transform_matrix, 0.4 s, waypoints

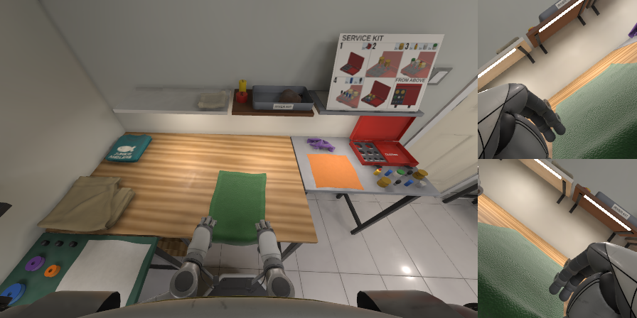R 341 -88 28, 51 3 -86, 86 5 51, 40, tips 14 23 134, 25 78 136, 6 79 136, -11 79 131. L 354 115 31, 51 -7 -86, -85 11 -52, 41, tips 14 -22 134, 25 -79 136, 6 -79 135, -11 -80 131. Base. Head 0 48. Camera 128 0 738, 67 0 -74, 0 -100 0
right matrix: -0.057 0.857 0.511 0.341 0.998 0.051 0.027 -0.088 -0.003 0.512 -0.859 0.028; gripper: 0.040; thumb: 0.014 0.023 0.134; index: 0.025 0.078 0.136; middle: 0.006 0.079 0.136; ring: -0.011 0.079 0.131
left matrix: -0.132 -0.849 0.512 0.354 -0.991 0.111 -0.071 0.115 0.003 -0.517 -0.856 0.031; gripper: 0.041; thumb: 0.014 -0.022 0.134; index: 0.025 -0.079 0.136; middle: 0.006 -0.079 0.135; ring: -0.011 -0.080 0.131
base: 0.000 0.000 0.000
head: -0.002 0.839

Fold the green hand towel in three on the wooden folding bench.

right matrix: -0.057 0.834 0.548 0.341 0.998 0.045 0.035 -0.087 0.004 0.549 -0.836 0.045; gripper: 0.065; thumb: 0.012 0.009 0.134; index: 0.025 0.093 0.136; middle: 0.007 0.093 0.136; ring: -0.011 0.094 0.131
left matrix: -0.132 -0.827 0.547 0.353 -0.991 0.111 -0.071 0.116 -0.002 -0.551 -0.834 0.045; gripper: 0.076; thumb: 0.010 0.001 0.133; index: 0.025 -0.092 0.136; middle: 0.006 -0.093 0.135; ring: -0.011 -0.093 0.131
